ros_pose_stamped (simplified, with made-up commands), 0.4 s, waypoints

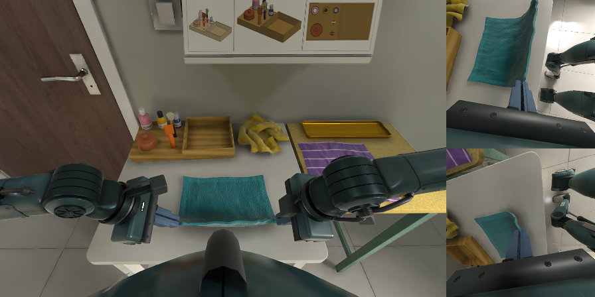R 310 -131 113, 21 21 -96, -98 0 -21, 2. L 306 111 110, 17 -48 -86, -98 0 -20, 2. Base. Head 0 46. Camera 110 0 539, 70 0 -72, 0 -100 0
right_pose: {position: {x: 0.3098, y: -0.1306, z: 0.1126}, orientation: {x: -0.706, y: 0.692, z: -0.002, w: 0.149}}
right_gripper: {position: 0.0021}
left_pose: {position: {x: 0.3064, y: 0.1112, z: 0.1101}, orientation: {x: 0.666, y: -0.698, z: 0.241, w: 0.106}}
left_gripper: {position: 0.0025}
base: {forward: 0.0000, left: 0.0000, turn_left: 0.000}
head: {pan: 0.000, tilt: 0.798}

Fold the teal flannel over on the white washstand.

right_pose: {position: {x: 0.3151, y: -0.1306, z: 0.1127}, orientation: {x: -0.706, y: 0.693, z: 0.001, w: 0.146}}
right_gripper: {position: 0.0005}
left_pose: {position: {x: 0.3116, y: 0.1112, z: 0.1102}, orientation: {x: 0.667, y: -0.698, z: 0.239, w: 0.109}}
left_gripper: {position: 0.0000}
head: {pan: 0.000, tilt: 0.797}
